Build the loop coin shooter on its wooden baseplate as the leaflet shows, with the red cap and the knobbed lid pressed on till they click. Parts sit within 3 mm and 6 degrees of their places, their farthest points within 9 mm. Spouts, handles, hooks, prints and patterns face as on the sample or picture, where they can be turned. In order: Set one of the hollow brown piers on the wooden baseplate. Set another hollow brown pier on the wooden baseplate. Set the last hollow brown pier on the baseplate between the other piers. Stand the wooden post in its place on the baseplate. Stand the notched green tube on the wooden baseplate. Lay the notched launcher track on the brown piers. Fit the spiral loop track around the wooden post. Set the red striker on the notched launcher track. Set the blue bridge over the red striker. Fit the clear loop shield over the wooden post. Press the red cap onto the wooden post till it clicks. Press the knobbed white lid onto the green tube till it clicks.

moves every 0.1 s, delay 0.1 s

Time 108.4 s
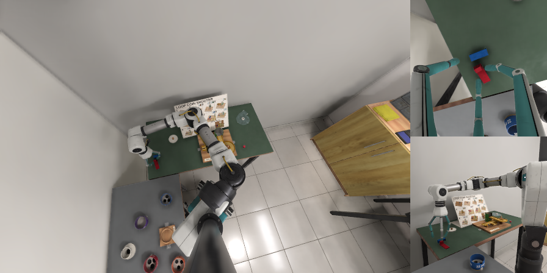C564 R402749321500600501580501440054t500446700i520512699m480511699e483665358 E452564

Rt500517500
Rt500516500
Rt500514500
Rt500514499
Rt500510499
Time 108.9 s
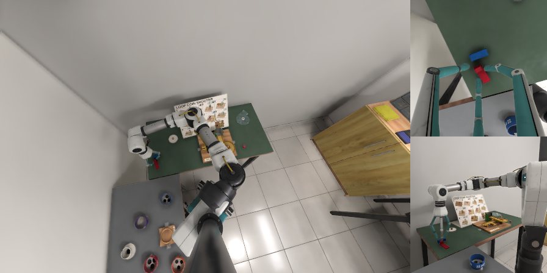C564 R402749321500600501580501440036t500472700i519511699m480511699e483665358 E452564

hold
Rt500502500
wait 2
R501504499t500501500i498499500m503499500
R501510499t500506499i493496498m508496498
R501515499t500501500i499499500m502499500
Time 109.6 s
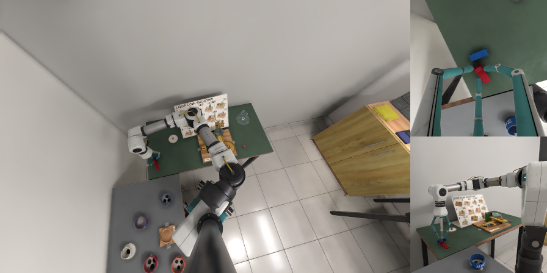C564 R403750321500600501580501440027t500480699i517510699m484510699e483666358 E452564

R500516498m498501501
R500514498t500497501m496502501
R500511499
R500506499500500500500
R500503499
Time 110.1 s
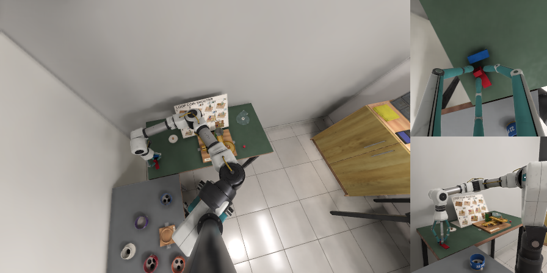C564 R403756321500600500580501440029t500479700i518510699m482510699e483669357 E452564

hold
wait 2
Rt500503500i499499501m502499500
Rt500505500i497498501m504498500
Rt500505500i496498500
Rt500505500i495497500m504498500
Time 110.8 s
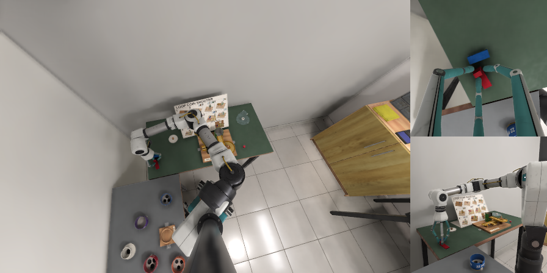C564 R403757321500600500580500440023t500483700i516509700m484509699e483669357 E452564

Rt500503499i496498499m503498499
Rt500507498i491495497m508495497
Rt500501500i498499500m501499500
Rt500505499i495497499m505497499
R500498499i494497498m506496498
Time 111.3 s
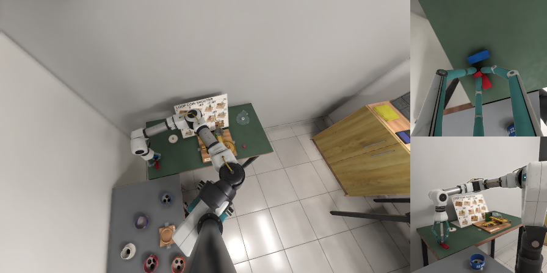C564 R403757321500600500580500440014t500487699i511506699m488507699e483669357 E452564

R501493499500499500500t500506498
R504487500500498500500t500504499i496498499m505497499
R514482502500494500500t500503499i497498499m504498499
R527480505500489500500i498498499m503498499
R540481509500483500500t500502500i498499499m502498499
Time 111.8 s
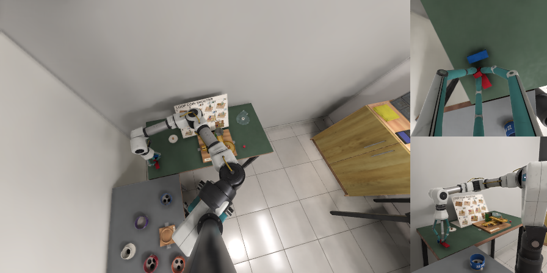C564 R405753321500600500583500444013t500488699i510506699m488507699e487667359 E452564

R548485511500479500500t500501500i499499499
R552489512500477500500m501498500
R553490512500477499500
R553490512500477499500i500500501m501499499
R553491512500477499500t500501499m501499499
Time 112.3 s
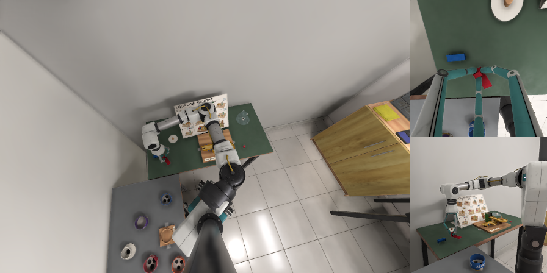C564 R426747327499600500596501472014t500487699i511506699m487507700e508663367 E452564

R554491512500477499500
R554491512500477499500i499499499m501499500
R553491512500477499500i498499499m503498499e561490503
R553491512500477500500t500503499i496498498m505497498e560490498
R553491512500477500500t500504499i495497498m506496498
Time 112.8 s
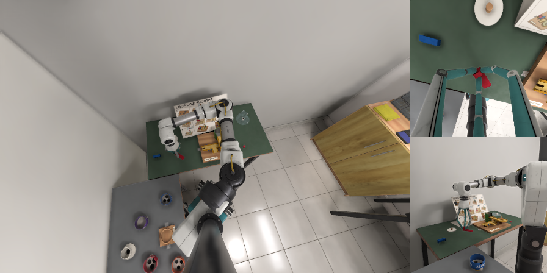C564 R449743333499600500600501507014t500487699i511506699m488507699e533659369 E452564

R553490512500477499500
R553491513500477499500t500504499
R553490513500477499500i496498499
R553491512500477500500
R553492512500477500500
